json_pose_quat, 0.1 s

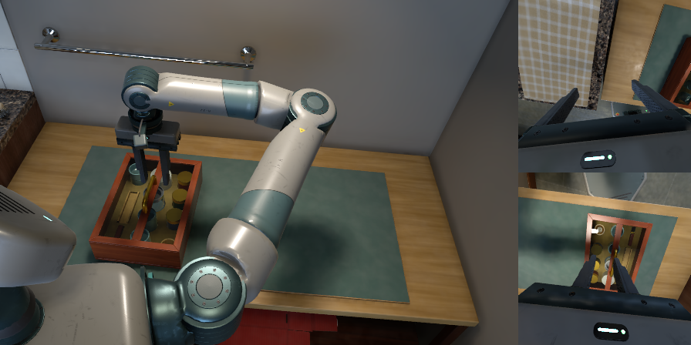R 497 -191 230, 0 0 -100, 35 94 -1, 41. L 648 275 280, 0 0 -100, 0 -100 0, 128. Base. Camera -227 -185 1015, 64 -24 -73, -27 -96 8
{"right": {"position": [0.497, -0.191, 0.230], "rotation": [0.001, -0.180, -0.984, 0.002], "gripper": 0.041}, "left": {"position": [0.648, 0.275, 0.280], "rotation": [0.001, -1.000, 0.000, 0.001], "gripper": 0.128}, "base": [0.000, 0.000, 0.000]}

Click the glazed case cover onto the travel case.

{"done": true}
